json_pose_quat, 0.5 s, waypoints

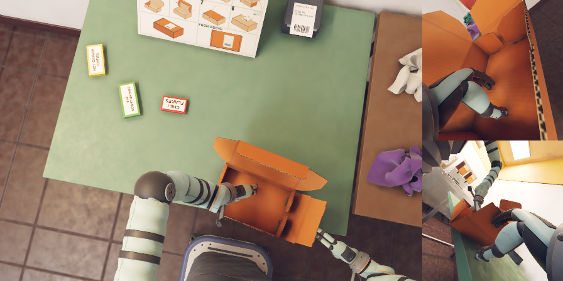R 313 -229 855, 35 61 -71, 34 62 71, 66, tips 12 0 105, 18 79 105, 4 80 105. L 403 25 794, 0 0 -100, -48 88 0, 53, tips 12 -6 104, 18 -73 105, 4 -70 104. Base. Camera 313 107 2160, 18 4 -98, 19 -98 0
{"right": {"position": [0.313, -0.229, 0.855], "rotation": [0.102, 0.232, 0.894, 0.368], "gripper": 0.066, "thumb": [0.012, 0.000, 0.105], "index": [0.018, 0.079, 0.105], "middle": [0.004, 0.080, 0.105]}, "left": {"position": [0.403, 0.025, 0.794], "rotation": [0.000, -0.249, 0.969, -0.001], "gripper": 0.053, "thumb": [0.012, -0.006, 0.104], "index": [0.018, -0.073, 0.105], "middle": [0.004, -0.070, 0.104]}, "base": [0.000, 0.000, 0.000]}

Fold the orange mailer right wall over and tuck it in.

{"right": {"position": [0.337, -0.206, 0.872], "rotation": [0.079, 0.175, 0.907, 0.375], "gripper": 0.055, "thumb": [0.013, 0.010, 0.105], "index": [0.017, 0.071, 0.106], "middle": [0.004, 0.078, 0.105]}, "left": {"position": [0.401, 0.026, 0.784], "rotation": [-0.001, -0.249, 0.969, -0.001], "gripper": 0.051, "thumb": [0.013, -0.009, 0.105], "index": [0.018, -0.071, 0.105], "middle": [0.003, -0.071, 0.105]}, "base": [0.000, 0.000, -0.001]}
